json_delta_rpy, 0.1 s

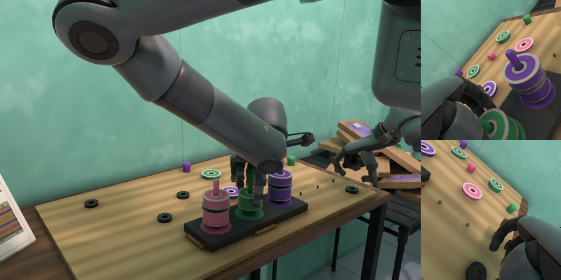R 350 -324 49, 0 -1 -100, 100 -5 0, 25, tips 17 18 108, 27 75 109, 6 44 75, -13 40 67. L 422 3 83, 0 0 -100, -89 46 0, 50, tips 17 -13 124, 27 -79 125, 6 -80 125, -13 -42 57. Camera -78 561 447, 72 -63 -31, -66 -75 0

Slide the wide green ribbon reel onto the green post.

{"right": {"position": {"x": -0.2, "y": 0.7, "z": -3.6}, "grip": 0.27}, "left": {"position": {"x": 0.1, "y": 0.0, "z": -0.7}, "grip": 0.38, "thumb": {"thumb_x": -0.1, "thumb_y": 6.0, "thumb_z": 0.5}, "index": {"index_x": 0.0, "index_y": -3.1, "index_z": 0.0}, "middle": {"middle_x": 0.0, "middle_y": -3.1, "middle_z": 0.1}}}
